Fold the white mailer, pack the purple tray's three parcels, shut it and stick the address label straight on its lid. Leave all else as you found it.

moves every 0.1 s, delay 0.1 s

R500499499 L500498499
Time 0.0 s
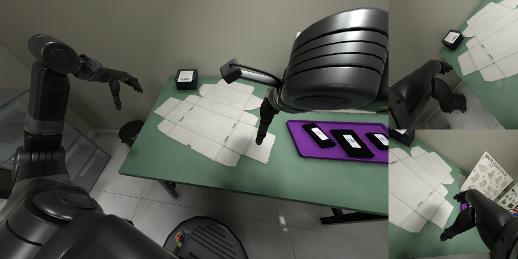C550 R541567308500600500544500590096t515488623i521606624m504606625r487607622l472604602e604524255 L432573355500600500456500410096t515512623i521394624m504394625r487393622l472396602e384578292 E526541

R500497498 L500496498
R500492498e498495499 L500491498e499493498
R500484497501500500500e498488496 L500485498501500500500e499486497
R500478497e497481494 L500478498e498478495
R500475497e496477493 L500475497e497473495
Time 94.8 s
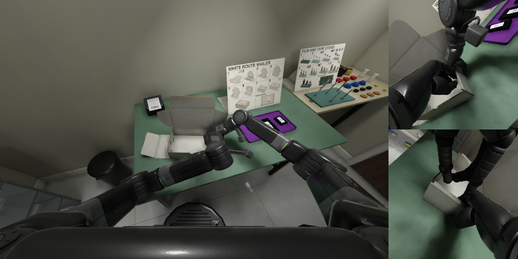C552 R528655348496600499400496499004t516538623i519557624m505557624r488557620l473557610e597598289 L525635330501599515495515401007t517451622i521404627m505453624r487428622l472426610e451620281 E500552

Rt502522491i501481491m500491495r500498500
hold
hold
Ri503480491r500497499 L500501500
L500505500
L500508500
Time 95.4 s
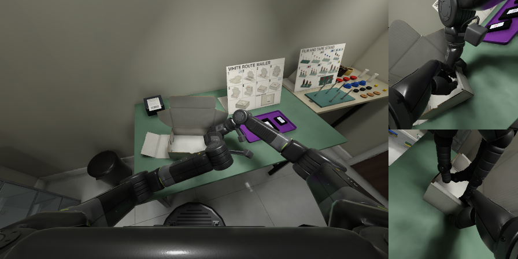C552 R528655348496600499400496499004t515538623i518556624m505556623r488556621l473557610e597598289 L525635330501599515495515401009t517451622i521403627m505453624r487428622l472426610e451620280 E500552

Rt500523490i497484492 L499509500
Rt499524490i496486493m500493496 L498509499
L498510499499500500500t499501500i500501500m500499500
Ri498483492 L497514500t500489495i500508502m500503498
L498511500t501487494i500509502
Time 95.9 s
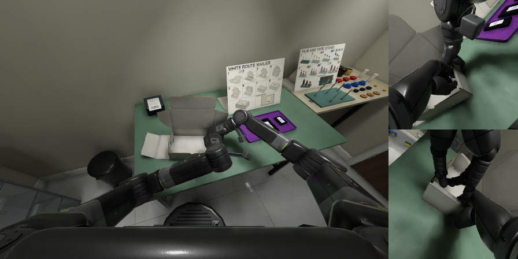C552 R528655348496600500400496499004t517538623i522556624m505556623r487556621l473557610e597598289 L525639330501599515495515401010t517451621i521399626m505452624r487428622l472426610e451621279 E500552

L497512499t502477487i500517503m500506496
Ri501482491 L496513500i500518503
Lt501489493
L497514499t500498500m500501500
Lt500502502i500517503l501501500
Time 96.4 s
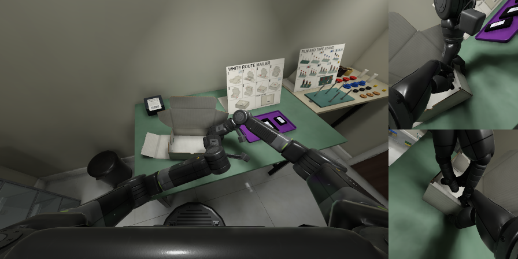C552 R528655348496600500400496499004t516538623i519556624m505556623r487556621l473557610e597598290 L525640331502598519496519402000t519429610i520400626m504458621r487428622l472426610e449622279 E500552

Lr500501500
Lt500501500
Lt500499500
Lt500499500
hold
hold
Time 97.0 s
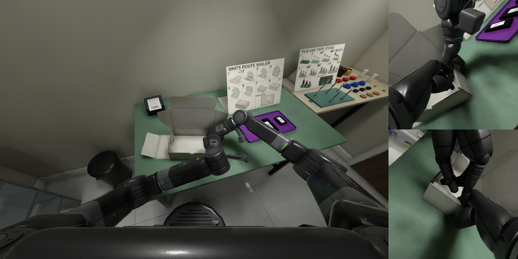C552 R528655348496600500400496499004t516538623i519556624m505556623r487556621l473557610e597598290 L525641331502598520496520402000t519429611i520401626m504458621r487429621l473427610e449622278 E500552

Rt500520492i501484493m500494497
Rt500514495i501489496m500496498r500499500
Rt499509497i501493498m500498499
Rt499506498i499496499m500499500
Rt499503499i499497499m499500500
Rt499502499i499498499m500501500
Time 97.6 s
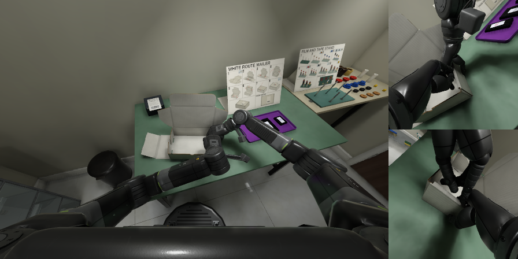C552 R528655348496600500400496499005t516537623i521557625m504557624r487556621l473557610e597598290 L525641331502598520496520402000t519429611i520401626m504458621r487429621l473427610e449622278 E500552

Rt499501500i500499500r500499500
Rt499501500m500501501
Rt500501500m500501501
Rm500500501l500499500
hold
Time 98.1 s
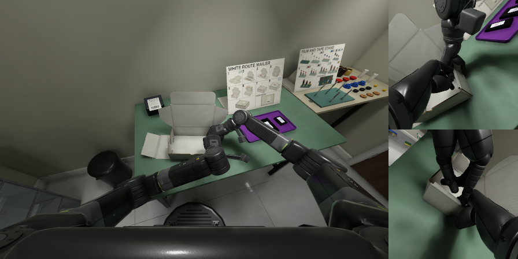C552 R528655348496600500400496499008t515535624i521557625m504559625r487556622l473557610e597599290 L525641331502598520496520402000t519429611i520401626m504458621r487429621l473427610e449622278 E500552

Rt500501500i500499500
Rt499500500i500501500r500501500l500501500
Rt500499500m500502500l500502500
Rt500498500i500502500m500503500r500502500l500503500
Rt500497500i500503500m500504500r500503500l500503500
Rt500496500i500504500m500504500r500504500l500504500
Rt500494500i500509500m500506500r500509500l500510500
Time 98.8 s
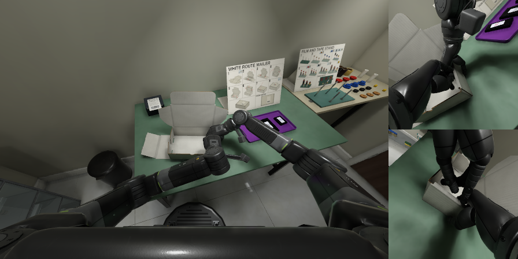C552 R528655348496600500400496499014t515532624i521560625m504562625r487559622l473560610e597599289 L525641331502598520496520402000t519429611i520401626m504458621r487429621l473427610e449622278 E500552

Rt500495500i500509500m500505500r500508500l500510500
Rt500496500i500508500m500504500r500506500
Ri500502500
R500499501i500499500
R500498501i500497500
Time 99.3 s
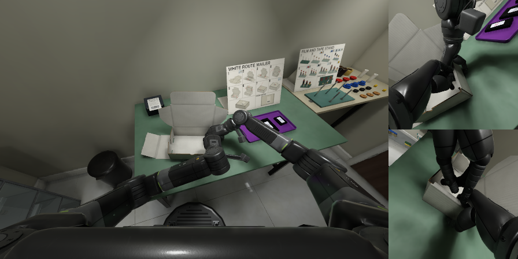C552 R528655348496600500400496499028t514526624i521570625m504568625r487568622l473570610e597599290 L525641331502598520496520402000t519429611i520401626m504458621r487429621l473427610e449622278 E500552

R500496501500497500500 L498509499
R500496501500491500500 L499504499
R499497502500490500500 L500498499
R499498501 L501491498
L501490497i500514502
